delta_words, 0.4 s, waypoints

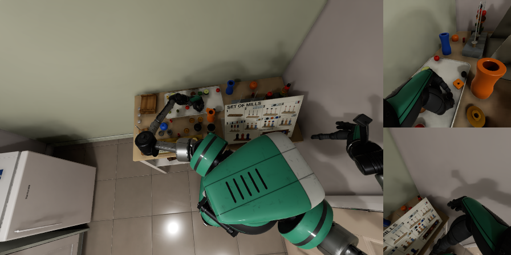R 432 632 217, -32 84 44, 90 13 42, 96, tips 15 -12 123, 21 106 124, 4 106 125, -13 107 122, -28 104 102. L -31 1050 546, 35 89 -30, -65 0 -76, 8, tips 15 -28 124, 16 -58 125, 7 -44 72, -10 -40 64, -21 -39 58. Base. Camera 1070, -9 93 36, 100 9 0

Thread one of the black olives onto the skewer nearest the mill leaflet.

R right 0t500500500 L right 6 up 21 tipaway 0 close 8t501494499i501506499m500500496r500500498l500499497 B500500500
